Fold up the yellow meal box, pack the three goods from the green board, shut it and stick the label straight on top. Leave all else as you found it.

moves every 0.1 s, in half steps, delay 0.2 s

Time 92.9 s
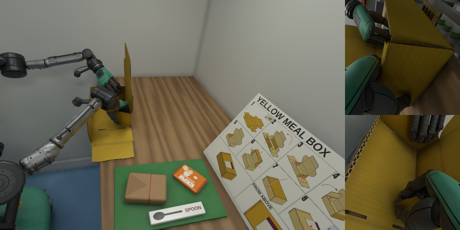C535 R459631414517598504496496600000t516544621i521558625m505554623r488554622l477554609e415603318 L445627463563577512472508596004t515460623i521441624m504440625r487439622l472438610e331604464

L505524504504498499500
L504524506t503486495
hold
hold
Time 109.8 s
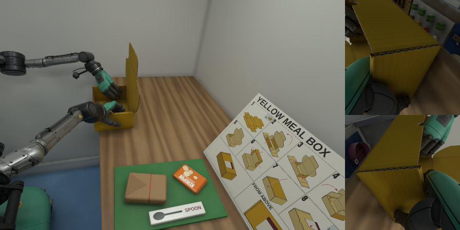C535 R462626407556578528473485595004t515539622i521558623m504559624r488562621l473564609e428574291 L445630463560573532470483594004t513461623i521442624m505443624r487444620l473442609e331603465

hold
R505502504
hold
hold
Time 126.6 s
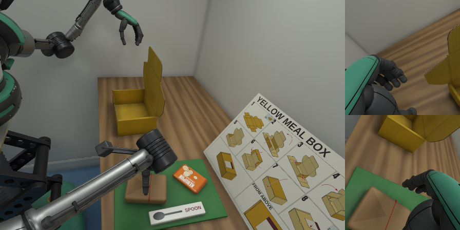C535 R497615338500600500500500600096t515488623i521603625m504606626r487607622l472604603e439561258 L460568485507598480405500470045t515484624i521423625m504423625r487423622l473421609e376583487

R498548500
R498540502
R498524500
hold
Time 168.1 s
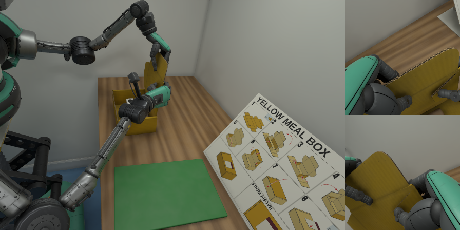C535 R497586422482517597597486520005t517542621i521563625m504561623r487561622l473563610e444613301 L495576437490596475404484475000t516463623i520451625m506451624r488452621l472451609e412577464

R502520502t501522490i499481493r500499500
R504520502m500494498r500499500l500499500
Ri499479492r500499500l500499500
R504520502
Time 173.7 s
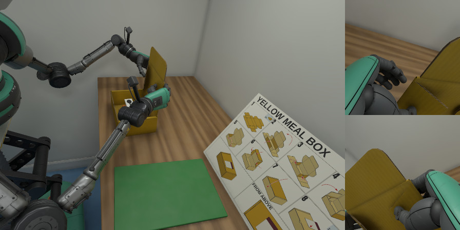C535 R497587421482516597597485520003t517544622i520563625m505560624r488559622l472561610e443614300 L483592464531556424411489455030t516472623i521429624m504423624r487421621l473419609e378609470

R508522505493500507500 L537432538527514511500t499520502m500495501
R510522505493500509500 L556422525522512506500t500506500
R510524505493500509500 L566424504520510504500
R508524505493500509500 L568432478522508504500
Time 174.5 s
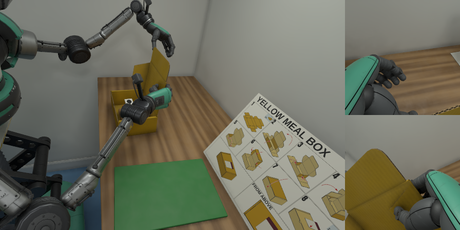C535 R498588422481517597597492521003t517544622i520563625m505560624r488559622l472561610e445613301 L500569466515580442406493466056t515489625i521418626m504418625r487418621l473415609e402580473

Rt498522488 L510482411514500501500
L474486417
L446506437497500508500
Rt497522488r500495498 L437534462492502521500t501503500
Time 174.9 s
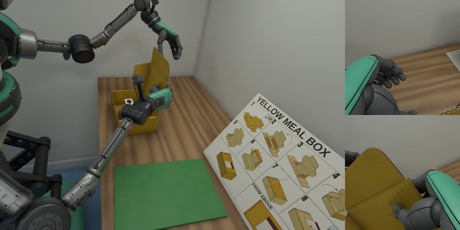C535 R498588422481517597597492521003t521545621i520563625m505561625r487559622l472561610e445613301 L503565446514587452406496465053t514486625i521418626m504418625r487418621l473415609e409578467

R506518505 L450556479489502531500t501505500
L467570489487502535500t500508500
L482574494487500537500t499511500
L494570497486500539500t498512500
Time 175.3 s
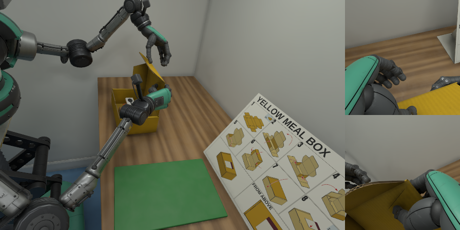C535 R498588422481517597597491521003t520544621i520562625m505561625r487559622l472561610e445613301 L492573440499584446409477466049t516482624i521418626m504418625r487418621l473415609e406583467

Rt496523488i500483494 L500562504487500537500t497509500
L503552510487500537500t496504500e515482493
Rt495522488r501497499 L503534512489500527500t496500500e510478499
L503516508t496497500
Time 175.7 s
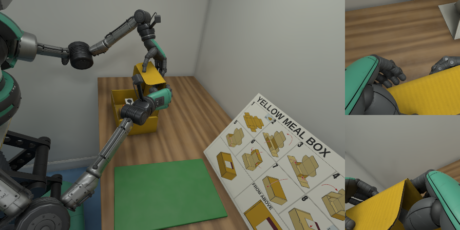C535 R498588422481517597597492521003t521544621i521563625m505561625r487558622l472561610e445613301 L490585439477575438419450470063t517496624i521418626m504418625r487418621l473415609e409582465

Lt496494500
Rt494521489i499481493 Lt495492500
Rt496520490i499482493 Lt495491500
R502512502t497510496i499491498m500497499r500499499 Lt495491500
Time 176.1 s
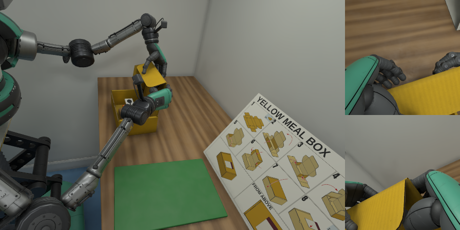C535 R498588422481517597598492521003t521545621i522563625m505561625r488558622l472561610e445613301 L490586440473572437422445471063t516496624i521418626m504418625r487418621l473415609e410581465

R502502500t499500500i499500500m500501500r500501500 Lt496490500
R504498478498500498500t499499500i500501500l500501500 Lt496490500
R509498445501498490500t499498500i500501500m500501500r500501500l500502500 Lt496494500i500499500m500499500r500499500
R515498427501494490500t500498500i500501500m500502500r500502500l500503500 L500500502t499493500i500502500m500501500r500505500l500505500
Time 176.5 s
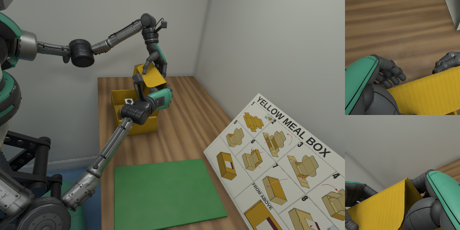C535 R498588422481518596598492521005t521544621i521565626m505562625r488559622l472561610e445613301 L490586440473572437422445471061t516494624i521418626m504418625r487418621l473415609e410581465

R520504432496488498500t500498500i500502500m500503500r500503500l500504500e530406410 L496494498t501492500i500504500m500502500l500506500
R528508440489486505500t498486501i500508499m500508500r500509500l500511500e533402427 L494492497500502500500r500505500
R533512443487486507500t494493503i499495499m499497500r500496500l500496500e516438455 L494492497t502497500i500497500m500499500r500497500l500495500e495492508
R533526465489478511500t495497502i499494499m499496500r500495500l500494499e508492501 L496494498500502500500r500496500l500494500
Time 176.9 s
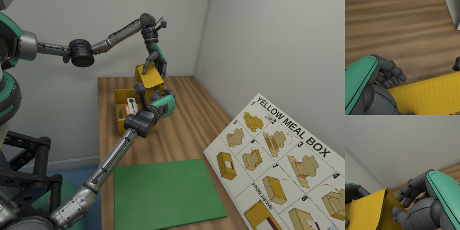C535 R502589407475521595596490527016t520538622i522569626m505567625r488564622l472567610e449597283 L489586440472572437421445471056t514491625i521421626m504419625r487419622l473420609e409581465

R537538489491468513500t497502501i500495500l500494499
R543558512491462515500t499504500i500496500m500495500r500494500l500494500 L500502500
R548572527491462515500i500496500m500495500r500494500 Lt501496500r500501500l500501500
R537580536491466515500t500504500i500495500m500495500r500494500l501495500
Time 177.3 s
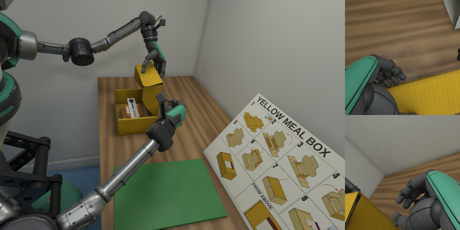C535 R509595402458525587590499543015t515534624i521564625m504563625r488558622l472561609e450597285 L488585440472572437421445472059t515491624i521417626m504418625r487415621l473414609e409580466

R518578542491468515500t500504500i500496500m500495500r500496500l501495500 L496502498500500496500m500499500
R489570557489474513500t500504500i500496500m500495500 L471502489505500484500t501495500l500499500e461524532
R463560575489478509500t500504500i500495500m500495500 L448506481510500475500e433542548
R446546585489482507500t500504500i500495500m500495500 L453506484508500481500t501495500e446534535
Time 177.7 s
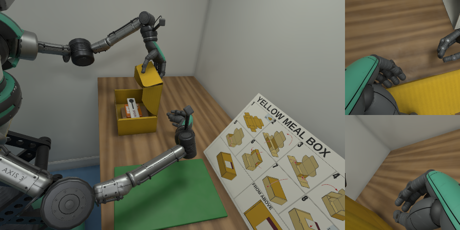C535 R514611409435523572576512564004t515539624i521558625m504556625r487552622l473555610e457600307 L488585440473573437420447472059t515491624i521417626m504417625r487416622l473415609e409580466

R442532583491486507500i500495500m500497500 Lr500501500
R463520551t500503499i500498499
R488508519t501515495i499492497m500496498 Lr500503500
R500502500498500500500t502518493i499491496m501495497 Lt500494500r500504500
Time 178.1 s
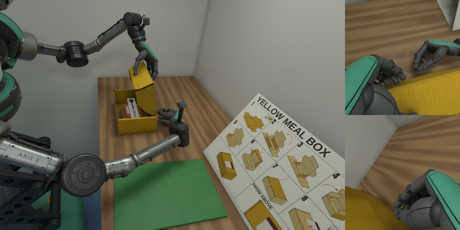C535 R502620426425523562566520572000t515542625i521553626m504551626r487551622l473553610e458600325 L481586438482579441415458470059t515491624i521417626m504416625r488414621l473414609e400586473

Rt501508498i500495499m500498499
Rt501502499i500497499m500499499 L498502498
R498500500500502500500t500501499i500498499m500499500 Lr500504501
R484500501500506500500 Lr500505501
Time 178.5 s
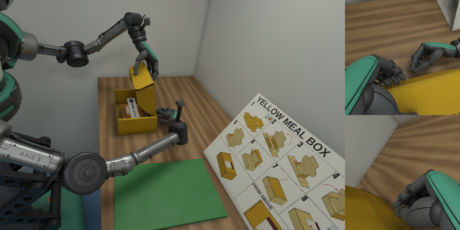C535 R502620427425524562566521572000t515545624i521554626m504550625r487551622l473553610e458600325 L481586437482579441415458470059t515490624i521417626m504416625r488414621l473414609e400586473

R468500503500512500500t500503499 L496502498500500498500t501496500i500498500m500498500r500503501l500499500
R474498502 L482508494503502484500r500503500
R488498501i500497499 L467516491509504473500t501497500l500499500
L459524490511506465500t500497500
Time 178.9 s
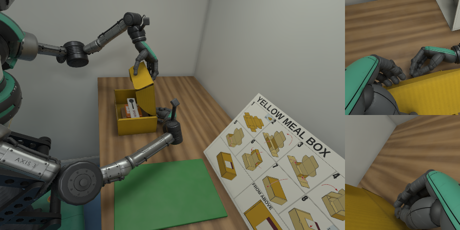C535 R498620427428524565570521569000t515544624i521554625m504550625r487551622l473553610e456603320 L481586437483579441414459470060t515491624i521416626m504415625r488414622l473413609e399586473

L457530490511506465500t499499500i500497500m500498500r500499500l500498500
L459536490511504465500t498501500m500497500r499497500l500499500
L459540490511502463500t497501500r499497500l500498500
L461546488511502463500t497501500r499498500
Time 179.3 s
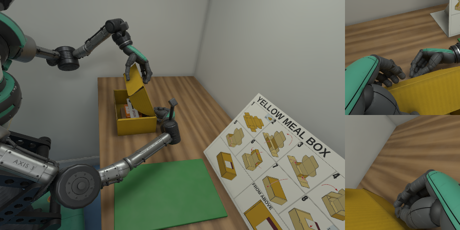C535 R498620427428524566570521568000t515544624i522554625m504550625r487551622l473553610e456604319 L473590435502586448406484471063t518491624i521414626m504413625r488414622l473411609e386594478

L463548489511502467500t496500500
L477534492506502478500
Rt501505498i499496499m500498499 Lt496498500r500501500
Rt501507497i499495498
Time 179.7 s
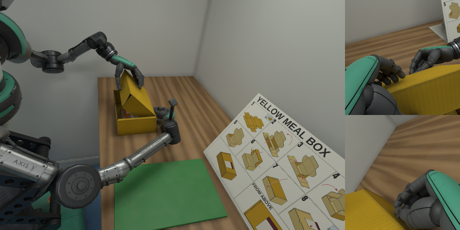C535 R498620427428524566570521568000t515545624i522554625m504550626r487551622l473553610e456604319 L466599433524586455405512472069t516496624i521412626m504411625r487410621l473411609e364603480

Rt501511495i499492497m500496498
Rt500502499i500497499m500499499 L498506500500500498500t497499500i500496500m500497500r500499501l499496498
Rt500501500i500498500 L490522497505500484500
L480540494509500473500t497500500
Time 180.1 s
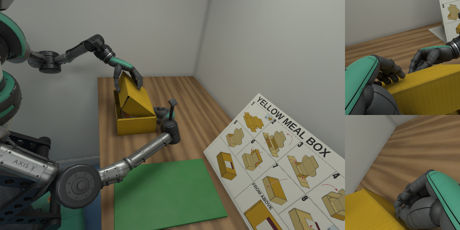C535 R498620427428524566570521569000t515545623i522554625m504550625r487551622l473553610e456604319 L466600433525586455405513472071t515497624i521411626m504411625r487409621l473411609e362603480

L474548494511500465500
L474544494511500467500t497501500i500497499m500497500r500498500l500495498
L482530496507500493500t498505500i500493499m500493500r499493500l500494498
L490512501502498520500t498502500i500497500m500497500r499497500l499493497
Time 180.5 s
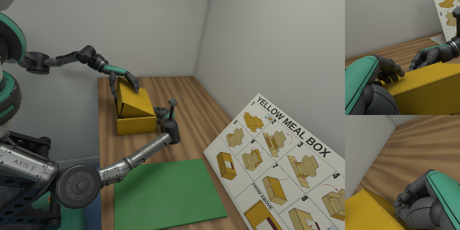C535 R498620427428524566570521568000t515545624i522554626m504551625r487551622l473553610e456604319 L463606432542582461409533473076t514500624i521409626m504408625r488406622l473410609e350605479

Rt501504498i499496498m501498499 L488502501501496534500t497509499i500494500m500494500r499495500l498489495
Rt500502499i499497499m500499500 L480494498502496538500t501505500m500495500r499497500
L478498496502498540500t502503500l499496498
Rt500502499i500498499 L486504497502498540500
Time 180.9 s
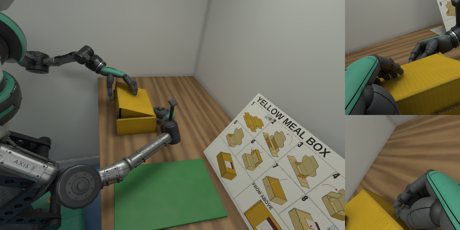C535 R498620427428524566570521569000t515544623i522554626m504550625r487551622l473553610e456604319 L460608432532588463406522473090t512505624i521401625m504399625r488396621l472401605e349605479

L494510495504498541500t501500500r499504501l500502501
L500512496507500537500t501500500m499503500r499506501
L500508496504500522500m500502500r499507501
L500504498501500510500r499506501
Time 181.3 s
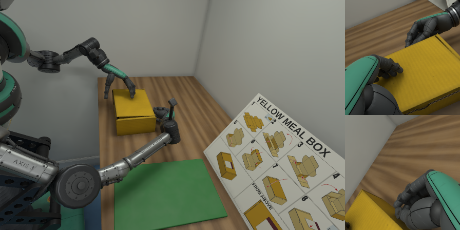C535 R498620427428524566570521568000t515544623i522554625m504550625r487551622l473553610e456604319 L456610432503594467404493472093t515507624i521399625m504398625r488395621l472399604e366602480

Lr499506501
L498504500r499507502
Lr499508502
Re494508503
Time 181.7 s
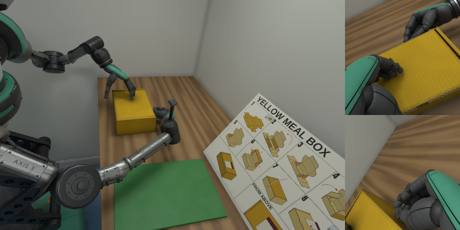C535 R498620427428524566570521568000t515544623i522554625m504550625r487551622l473553610e456604319 L456610431500595468405490472092t515506624i521399625m504399625r488396621l472399604e368602480

Re485518513 Lr499508502
Re478526520
R500498500e476526524 Lr499508502
Re475524528
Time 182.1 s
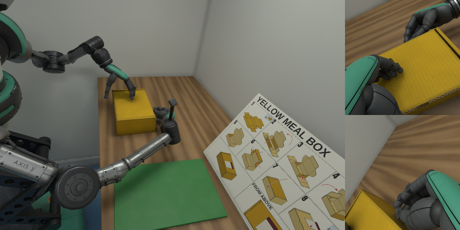C535 R498620427428524566570521568000t515544623i522554625m504550625r487551622l473553610e453607321 L456610432500595469405490472092t515506624i521399625m504399625r488398621l472399604e368602480

Rt501504500i499497499
Re491508511 Lr499507501
hold
hold
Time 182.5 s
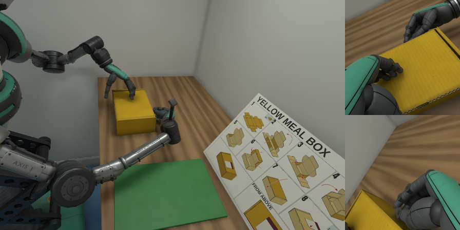C535 R498620427428524566570521569000t515544624i521554626m504550625r487551622l473553610e450610325 L456610432500595469405491472092t515506624i521399625m504399625r488399622l472399604e368602480

Rt500502498i500497499
hold
R502498498 L498502498t500498500i500503500m500502500l500498499
R520478480500500498500t500499500i500501500m500503500r500503500l499503500 L498480498498504500500t500492500i500508500m500508500r500508500l500502501
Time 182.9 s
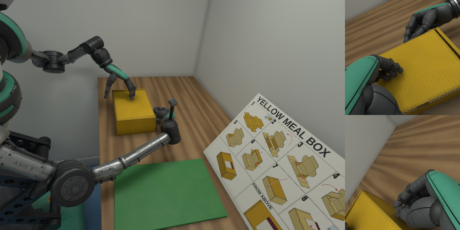C535 R498620427428524566570521569000t515544623i521554626m504550626r487551622l473553610e450610325 L456610432500595469405490472092t515506624i521399625m504399625r488400622l472399604e368602480

R542454456500502496500t500489501i500509500m500508500r500507500l499511500 L500452500498510498500t500488500i500513500m500513500r500512500l500507503
R544444442497502486500t500481501i500513500m500517500r500517500l499516500 L502446502502520496500t500488500i500512500m500512500r500510499l500508504
R528450440493504471500t500482501i500514500m501512500r500514500l500512500 L504468502505528494500t500488500i500512500m500512500r500511500l500506503
R512454439491504463500m501511500r500508499l501508500 L503486506505534492500t500488500i500512500m500512500r500512500l501508502
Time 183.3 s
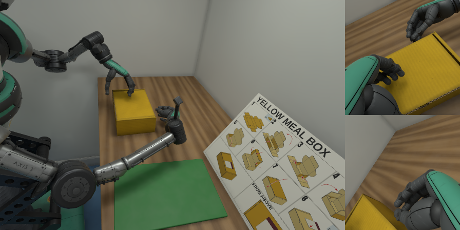C535 R504613420430527566571518568011t515534624i521561625m503559625r487559622l472563610e453607321 L456603432498595469403492479068t515495624i521413625m504411625r488412622l472405607e371600481

R498456434491504463500m500506500r500505500l501505500 L503490510505536490500t500489500i500512500m500512500r500512500l501511502
R493458429491504463500r500504500 L505490513507536491500t500490500i500511500m500512500r500511500l500511501
R489464427491504463500 L509490515507536491500t500492500i500505500m500505500r500505500l500512500
R491474421491506465500 L510490519505536492500t500498500i500503500m500504500r500503500l500511500
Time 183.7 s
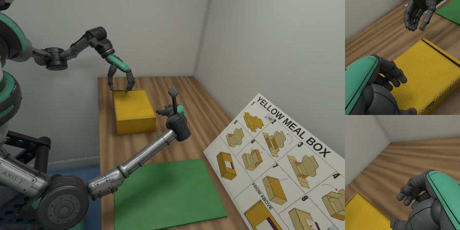C535 R505604406443549566577503564032t515523625i521570626m504570625r487570622l473572610e452607307 L457600434497597474400498505039t515481625i521428625m504426625r487427622l473417610e370598482

R494480413491508465500 L510494521505536492500t500497500l500503500
R497486403493510467500 L510494523507536491500t500497499i500503500l500503500
R500488394493512469500 L512494527507536491500t500499500i500501500l500501500
R500490390493514471500 L511494529507536493500t500499500l500502500
